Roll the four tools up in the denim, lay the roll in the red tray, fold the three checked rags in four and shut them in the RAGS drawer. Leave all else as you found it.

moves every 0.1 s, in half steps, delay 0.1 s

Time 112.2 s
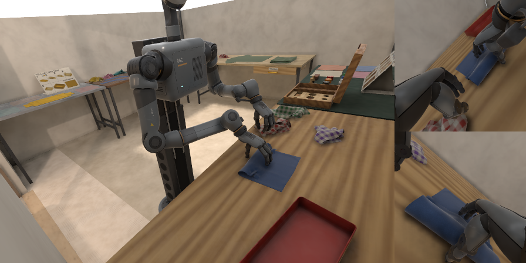C528 R553640434511599492579486440088t517494624i528599625m506599624r483599621e442601428 L570626478500600500446500584022t517472624i525434624m506434625r486433621e520593578

hold
Rt500503500i500497500m500497500r500497500
Rt500505500i499495500m500495500r500495500
Rt500505500i500495500m500495500
Rt500505500i500495500m500495500r500495500
R500502500t500505500i500495500m500495500r500495500
Rt500505500i500495500m500495500r500495500
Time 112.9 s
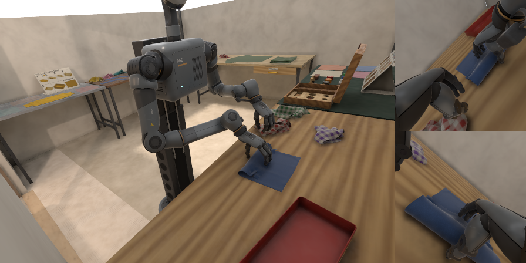C528 R553640434511599492579487440077t517499624i528593625m506593624r483593621e442601428 L570626478500600500446500584022t517472624i525434624m506434625r486433621e520593578

Rt500505500i500495500m500495500r500495500
Rt500505500i500495500m500495500r500495500
Rt500505500i500495500m500495500r500495500
Rt500505500i500495500m500495500r500495500
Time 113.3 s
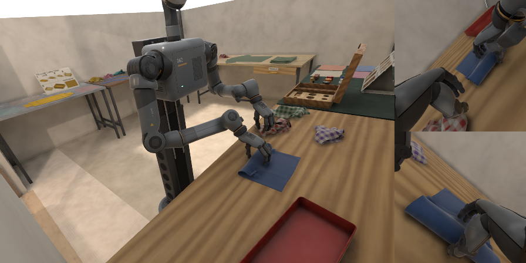C528 R553640434511599492579487440065t517505624i527586625m506587624r484587621e442601428 L570626478500600500446500584022t517472624i525434624m506434625r486433621e520593578

Rt500505500i500495500m500495500r500495500
Rt500505500i500495500m500495500r500495500
Rt500504500i500495500m500495500r500495500
Rt500504500i500495500m500495500r500495500
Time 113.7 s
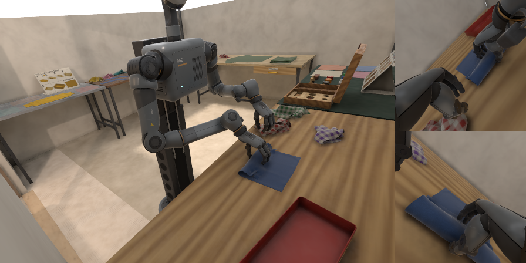C528 R553640434511599492579487440053t517511624i527580625m506581624r484581621e442601428 L570626478500600500446500584022t517472624i525434624m506434625r486433621e520593578

Rt500504500i500495500m500495500r500495500
Rt500505500i500495500m500495500r500495500
Rt500505500i500495500m500495500r500495500
Rt500505500i500495500m500495500r500495500
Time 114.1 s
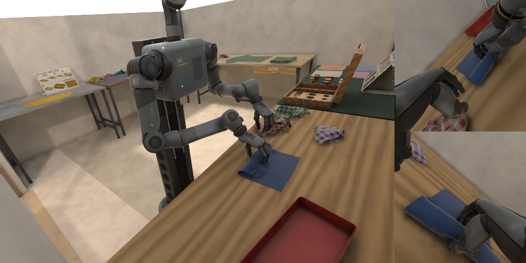C528 R553640434511599492579486440045t517514624i526575625m506575625r485574621e442601428 L570626478500600500446500584022t517472624i525434624m506434625r486433621e520593578

Rt500505500i499495500m500495500r500495500
Rt500505500i499494500m500495500r500495500
R500504500500500500500t500505500i499494500m500495500r500495500
Rt500506500i499494500m500494500r500495500
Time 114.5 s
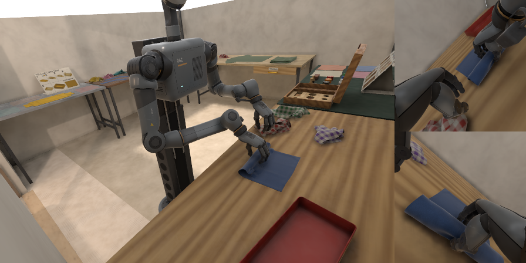C528 R553639434511599492579486440037t517518624i526571625m506571625r486568621e442601428 L570626478500600500446500584022t517472624i525434624m506434625r486433621e520593578

Rt500506500i499493500m500494500r500495500
Rt500502499i499492499m500494499r501494500
Rt500504499i500495499m500498499
Rt501512498i499493498m500497499r500495499
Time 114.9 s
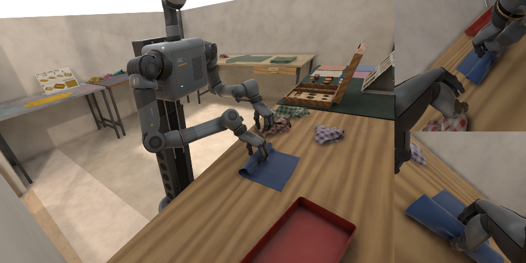C528 R554639434512599491579486440033t517518624i525568626m506567626r486565622e442601428 L570626478500600500446500584022t517472624i525434624m506434625r486433621e520593578

Rt501513498i499493498
Rt501514498m500497499
Rt501514498i499492498
Rt501515498i499491498
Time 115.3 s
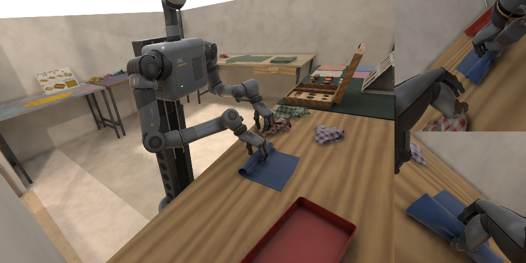C528 R554639434512599491579485441031t517519624i525566625m506566624r486563622e442601428 L570626478500600500446500584022t517472624i525434624m506434625r486433621e520593578

Rt501516498m500496499
Rt501517497i499490497
R497512500t501518497
Rt501519496i499489497m500495499
Rt502520496i499488497
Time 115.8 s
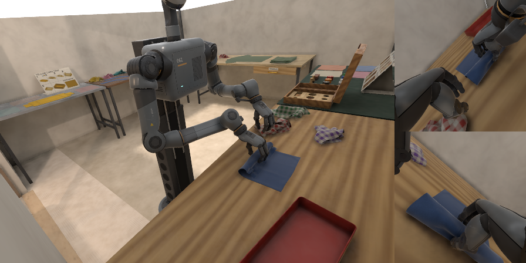C528 R554639434512599491579485441030t516519624i525566625m506566625r486563622e442601428 L570626478500600500446500584022t517472624i525434624m506434625r486433621e520593578

Rt502521495m500494498
Rt502522495i499487496r500495498
hold
hold
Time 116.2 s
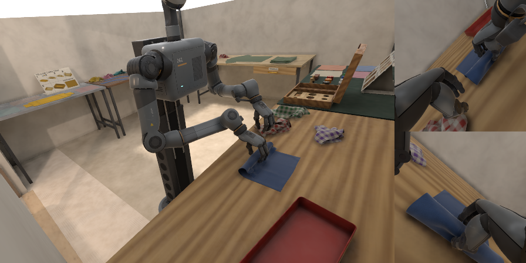C528 R554638434512599491579485441028t516521623i525566625m506565624r486563622e442601428 L570626478500600500446500584022t517472624i525434624m506434625r486433621e520593578

Rr500496499
hold
hold
hold
L508502496498506499500
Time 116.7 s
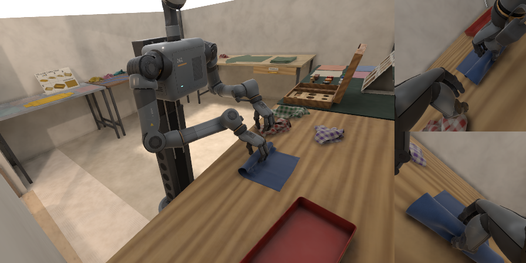C528 R554638434512599491579485441028t516521623i525566625m506565624r486563622e442601428 L570626478500600500446500584022t517472624i525434624m506434625r486433621e520593578

L516502493494514498500
L525502489490522494500
L532504487485528493500
L533504486484530494500
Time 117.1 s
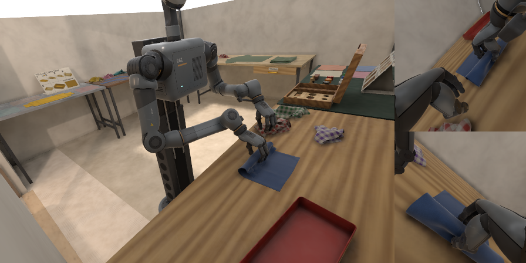C528 R554638434512599491579485441028t516521623i525566625m506565624r486563622e442601428 L573626476502600496454505589022t517472624i525434624m506434625r486433621e523592579

L533502486484530494500
L530502486485530496500
L529504485485532496500
L526504485484532497500
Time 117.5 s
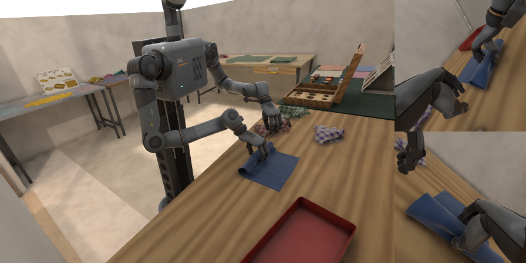C528 R554638434512599491579485441028t516521623i525566625m506565624r486563622e442601428 L580626473504599484476517596022t517472624i525434624m506434625r486433621e533586583

L527502486483530499500
L524502487484530500500
L523504485486532501500
L521506484486532501500
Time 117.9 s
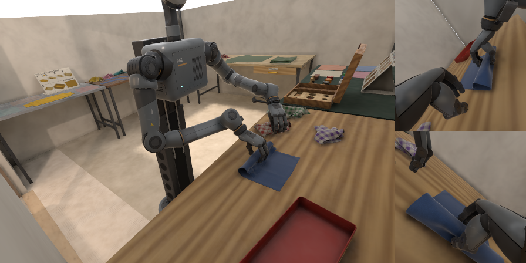C528 R554638434512599491579485440028t516521623i525566625m506565624r486563622e442601428 L586626470501596471499529596022t517472624i525434624m506434625r486433621e544579583

L521508484485532503500
L519512484486532504500
L517514483486532504500
L514516480486532504500
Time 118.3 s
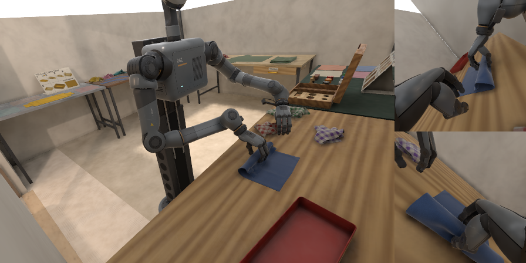C528 R554638434512599491579485440028t516521623i525566625m506565624r486563622e442601428 L590627466491592462520539590022t517472624i525434624m506434625r486433621e552579576

L512518479488532505500
L512520479489532507500
L512522479489532507500
L509518484492526504500
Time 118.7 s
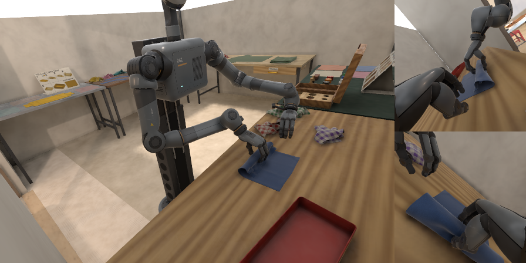C528 R554638434512599491579485440028t516521623i525566625m506565624r486563622e442601428 L593630462478588457539548578022t517472624i525434624m506434625r486433621e557582563

L505514488495518503500
L502508494499510502500
L501504498500504500500
hold
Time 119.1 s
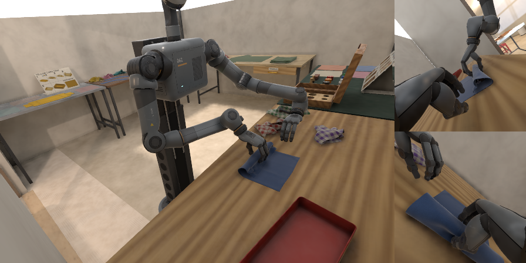C528 R554638434512599491579485440028t516522623i525566625m506565624r486563622e442601428 L593633459469585457549553569022t517472624i525434624m506434625r486433621e561583552

hold
R497512500503500505500
R498510499507500511500
R501508498513500516500
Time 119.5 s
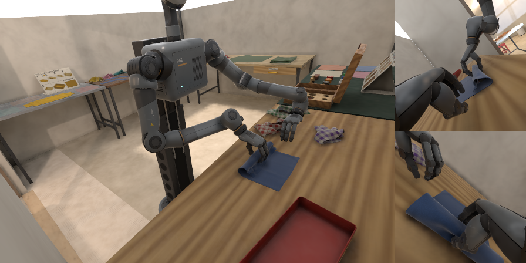C528 R554638434511599492579487440028t517522623i525566625m506565624r486563622e442601428 L593633459469585457549553569022t517472624i525434624m506434625r486433621e561583552

R503504497514500520500
R503502497516500521500
R503500497516500521500
R503500497516500521500
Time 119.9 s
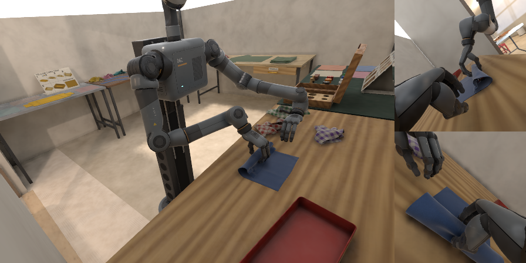C528 R554638434498600501580502440027t516522623i525566625m506565624r486563622e447601428 L594633459469585457549553569022t517472624i525434624m506434625r486433621e561583552

R505498497516500521500
R505498497516500521500
R505498497514500520500e536490491
R505498497514500520500e536484478
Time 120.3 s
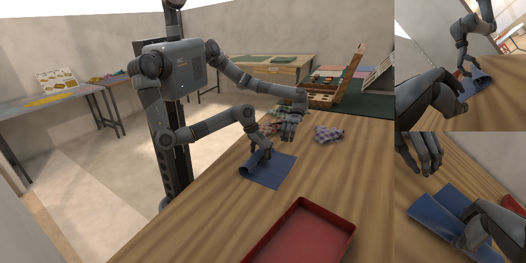C528 R554638434482597513578522441027t516522623i525565625m506565624r486563622e455600428 L594633459469585457549553569022t517472624i525434624m506434625r486433621e561583552

R504500498514500520500e536480473
R504500495516500519500
R504500495516500519500e534482482
R503500500513500516500r500496498e528482479
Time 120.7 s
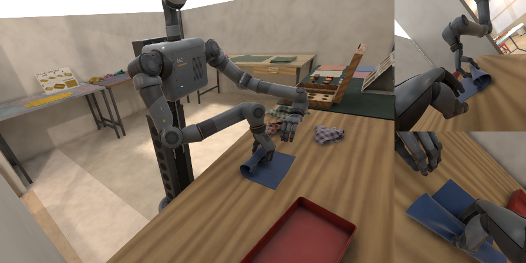C528 R554637433468592524573540445023t517525623i525564625m506564624r486563622e463597424 L594633459469585457549553569022t517472624i525434624m506434625r486433621e561583552

R501502498508500512500
Rt501514497m500496499r500497499
R500502500502500501500i499489497e502496494
Rt501515496r500498500
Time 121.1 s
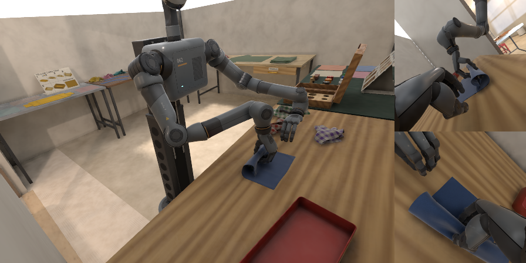C528 R555636433460587530569550448017t517528623i525562624m506561623r486561621e467594421 L594633459469585457549553569022t517472624i525434624m506434625r486433621e561583552

Rt502516496i499489497m500496499
hold
Ri499488497r500497499
R498504499t502517496m500495499
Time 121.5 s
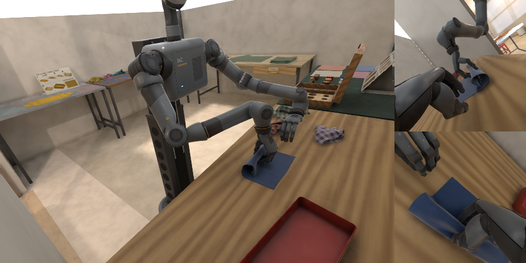C528 R555636433460587530569550448017t517528623i525562625m506561624r486561621e467594421 L594633459469585457549553569022t517472624i525434624m506434625r486433621e561583552

R498506499
Rt502518495i499488496
Rt502519495i499488496m500495499
hold
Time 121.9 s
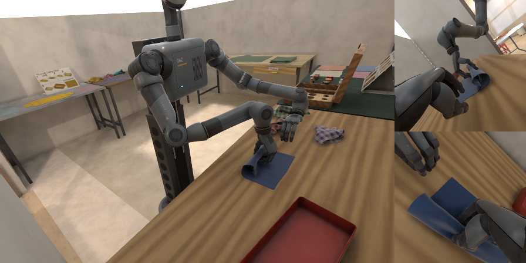C528 R555636433460587530569550448017t517527623i525561625m506560624r486560621e467594421 L594633459469585457549553569022t517472624i525434624m506434625r486433621e561583552

hold
Ri499487496m500495498
hold
R499504502503500505500
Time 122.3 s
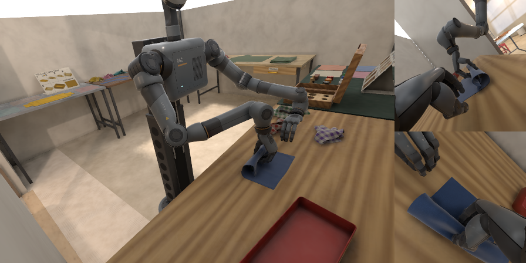C528 R555636433460587530569550448017t517527624i525560625m506560624r486560621e467594421 L594633459469585457549553569022t517472624i525434624m506434625r486433621e561583552

R499504502506500508500t502520494
R500504500510500513500e520486488
R500502500514500517500e528478479
R501502498514500520500
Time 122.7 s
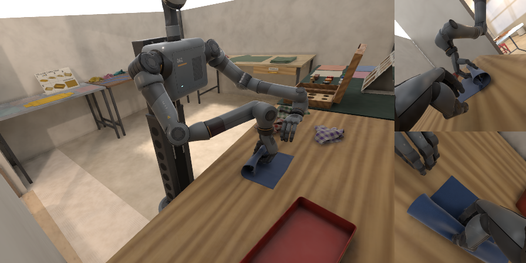C528 R554636433454581535565558451017t517527623i525560625m506560624r486560621e470592420 L594633459469585457549553569022t517472624i525434624m506434625r486433621e561583552

R501502498514500520500e532476487
R500500503514500517500e530474483
R499500502514500517500
R499500502514500517500e531476492
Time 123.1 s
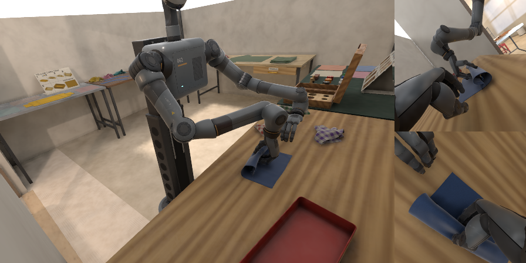C528 R554636433443570543556571458017t517527623i525560625m506560624r486560621e476587417 L594633459469585457549553569022t517472624i525434624m506434625r486433621e561583552

R499502502514500520500e530470486
R500502500513500519500e533468486
R499502502514500517500e532470490
R497502503514500517500e531470495
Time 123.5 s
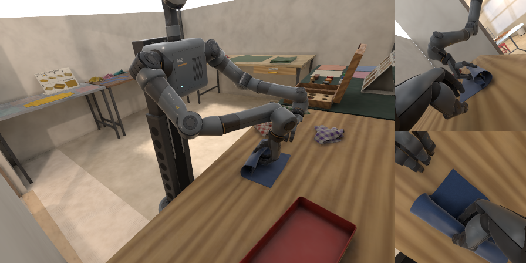C528 R554635434434556550545583466017t517527623i525561625m506560624r486560621e483581414 L594633459469585457549553569022t517472624i525434624m506434625r486433621e561583552

R496502502514500520500e534468497
R496502502514500520500e536468501
R495504503514500517500e536472504
R496504505514500517500e535470511
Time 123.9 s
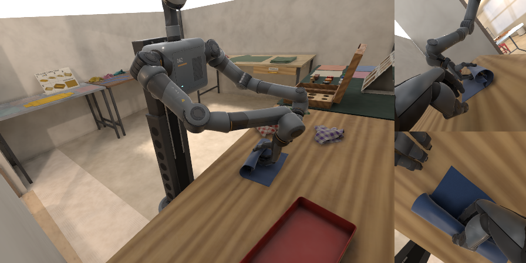C528 R553635435427540555532592476017t517527623i525560625m506560624r486560621e490575414 L594633459469585457549553569022t517472624i525434624m506434625r486433621e561583552

R496504505514500517500
R495504503511500515500e533476523
R495504503507500511500
Rm500495498
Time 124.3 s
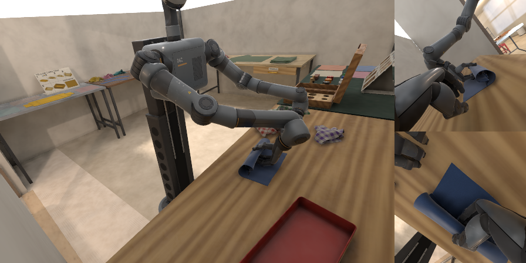C528 R552634435423526558521596484016t517527623i525560625m506560624r486560621e498569418 L594633459469585457549553569022t517472624i525434624m506434625r486433621e561583552

hold
R497506500502500501500
hold
hold
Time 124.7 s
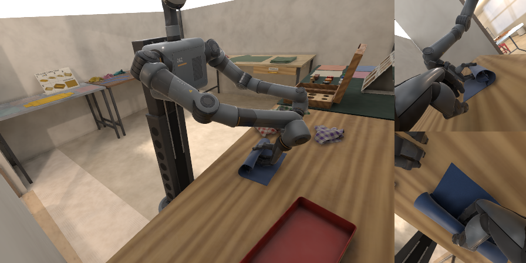C528 R552634435423525559520597485016t517527623i525560625m506560625r486560621e499568419 L593633459469585457549553569022t517472624i525434624m506434625r486433621e561583552

R495510503
R492514504e501500496
R490518505m500495498e500498494
R489520507e500500497
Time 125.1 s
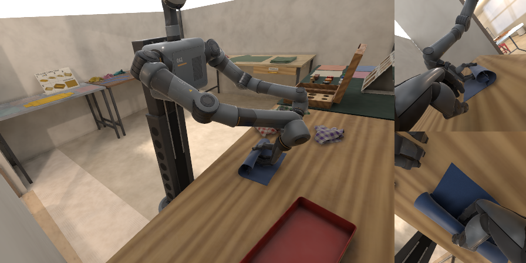C528 R552635436423526558521597484016t517527623i525560625m506559625r486559621e499567418 L593633459469585457549553569022t517472624i525434624m506434625r486433621e561583552

Re499504502
Rt501522494m500496497
Rr500499500
Ri499488495
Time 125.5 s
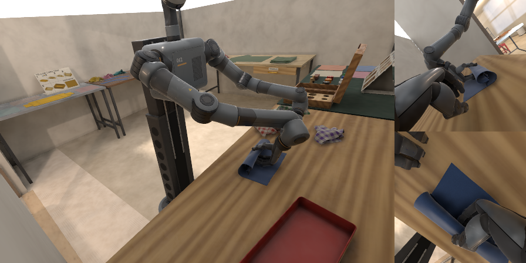C528 R552635436423528558522596483016t517526624i525559625m506558625r486558620e498566417 L593633459469585457549553569022t517472624i525434624m506434625r486433621e561583552

Ri499488496
R488514505t501516497i500495498m500501499r500504500
R488512505t500503499i501507500m500510500r499511501
R488510505506500505500t500494500i501515500m500513500r499511500e498500496
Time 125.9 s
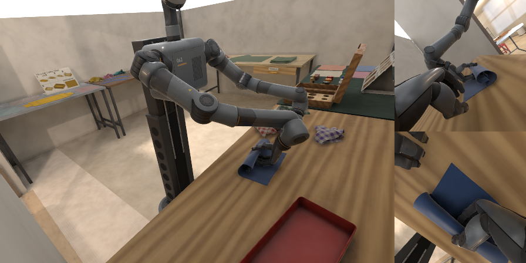C528 R551635436423528558522596483017t517525624i525560625m506558625r486560620e498567416 L593633459469585457549553569022t517472624i525434624m506434625r486433621e561583552

R488510505t500492500i501515500r499511500e499496492
R488510505505500504500t500492500i501513500m500515500r499508500e500502494
R490510505t500497500i501510500m500518500r499506500
R490510505505500504500i501509500m500521500r500505500
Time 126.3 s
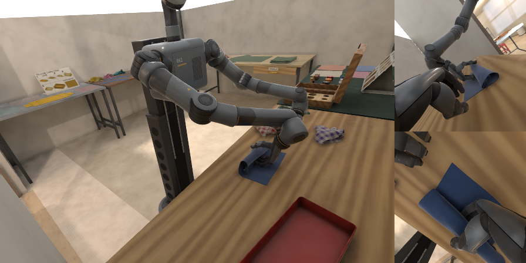C528 R551634436423529558523596482033t517518624i526572624m506564623r485573621e497565413 L593632459470585457549553569022t517472624i525434624m506434625r486433621e561583552

R492510504i501508500m500522500
R494512500505500504500m500521500r500501500
R496512499i500498501m500519500r500499500
R497512500505500504500i500496501m500518500
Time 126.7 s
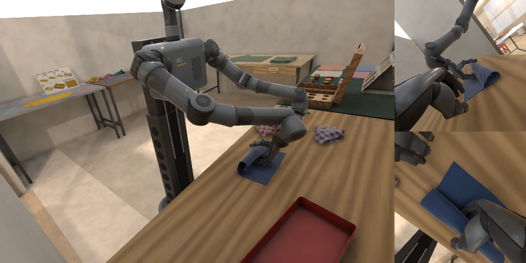C528 R550633437424529558523596482042t517518624i527580624m506573624r485576621e495566411 L593632459470585457549553569022t517472624i525434624m506434625r486433621e561583552

R498512499503500503500i500495500
hold
R500512497i500498500
hold
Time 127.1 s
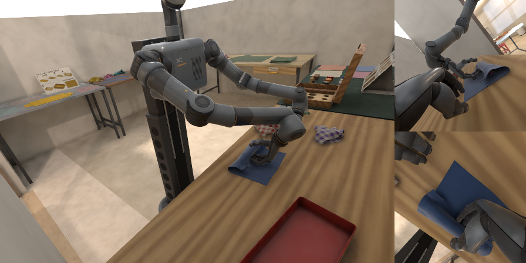C528 R549632437424530558523596481041t517518624i526575624m506577624r485575621e494566410 L593632459470585457549553569022t517472624i525434624m506434625r486433621e561583552

hold
Rm500512500
hold
R502514494503500500500m500511500
R508514491498500496500m500510500
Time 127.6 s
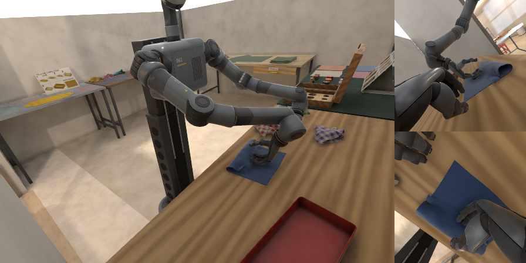C528 R549632437424529558523596482042t517518624i526575625m506578625r485575621e494566410 L593632459470585457549553569022t517472624i525434624m506434625r486433621e561583552

R513514488495500490500
R517512483492500488500m500509500
R517510483490500487500m500509500
R516508484490500484500
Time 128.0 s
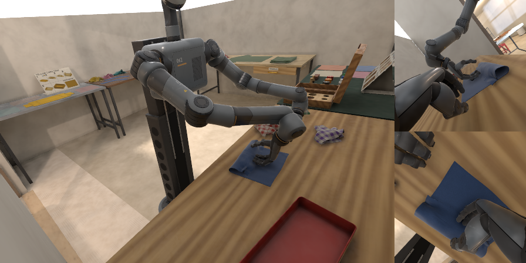C528 R552633436426537556529593477041t517518624i526575625m506577624r485575621e493566408 L593632459469585457549553569022t517472624i525434624m506434625r486433621e561583552

R517506486489500483500m500509501
R514506486487500484500m500508501
R516504487487500484500m500507501
R516504487489500483500
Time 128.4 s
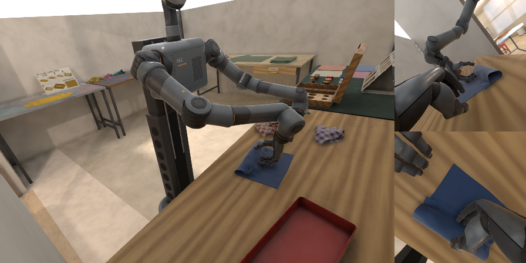C528 R555634433431550552540587469042t517518624i526575625m506579624r485575621e491565405 L593632459469585457549553569022t517472624i525434624m506434625r486433621e561583552

R512502489490500487500m500504501
R508502491493500489500m500501501
R505502497495500493500m500499501
Rm500498500
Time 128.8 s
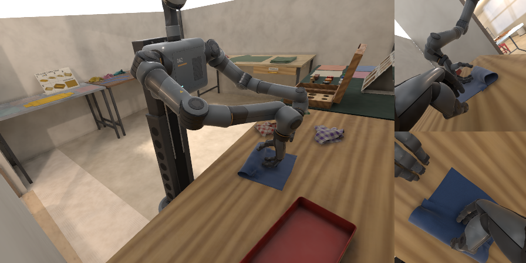C528 R558634430436560548548580464044t517518624i526575625m506582625r485575621e489565403 L594633459469585457549553569022t517472624i525434624m506434625r486433621e561583552

Rm500495499
Rm500495499
Rt500498500i500503500m500498499r500502500
R498496499498500496500t500492500i501508500m500506500r499508500
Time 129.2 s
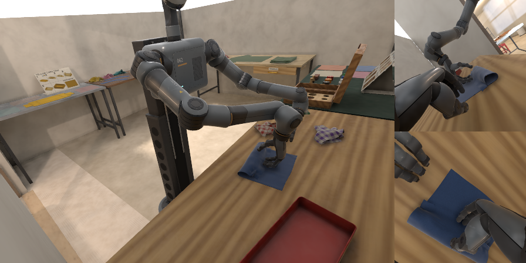C528 R559634430437562547549579463042t517518624i526575625m506578625r485575621e488565403 L594633459469585457549553569022t517472624i525434624m506434625r486433621e561583552

R498488499494500492500t500487500i501513500m500512500r499513500
R497478500490500487500t500483500i502516500m500516500r499516500e479488475
R496470502489500483500t500485500i501515500m500515500r499514500e475484468
R494470500486500480500r499509500
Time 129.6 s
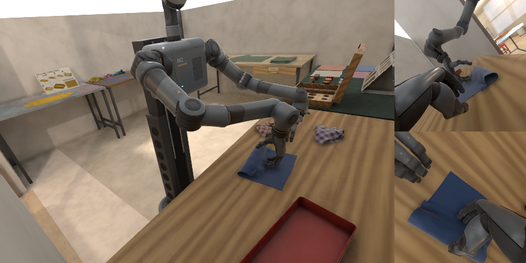C528 R559631430441567545553574459066t517506624i527588625m506588625r484588621e486564399 L594633459469585457549553569022t517472624i525434624m506434625r486433621e561583552

R494478500486500480500
R496488502486500483500
R495496503486500483500
R495500503486500480500
